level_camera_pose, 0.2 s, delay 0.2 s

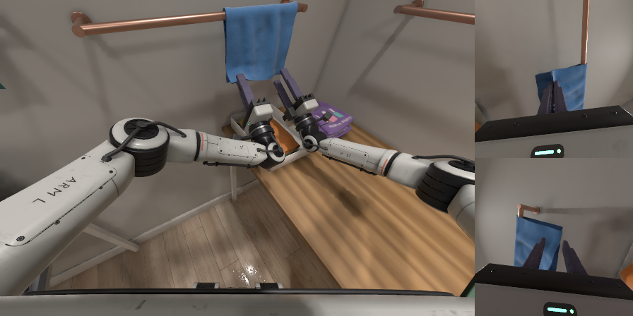R 157 256 591, -39 -45 80, -18 89 42, 44. L 10 224 506, -31 -41 86, 16 -91 -38, 3. Base. Head 0 50. Camera 1279, 0 77 64, 100 0 0
R539564398461455580482589542044 L502556377469459586516409462003 B500500500 E500500

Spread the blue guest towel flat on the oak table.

R536563403461455580482589542044 L502556377469459586516409462001
